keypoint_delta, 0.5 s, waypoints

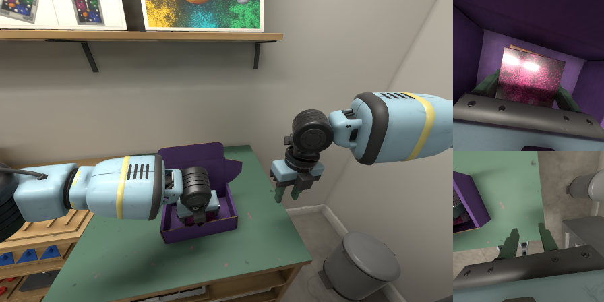R 169 349 293, -1 100 4, 98 0 21, 40. L -88 468 311, -7 96 28, 97 0 26, 97. Base. Head -12 34. Camera 485, 0 56 83, 100 0 0

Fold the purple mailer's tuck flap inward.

R501495512480495486490504480 L499483499512499503492501498 B500500500 E500500
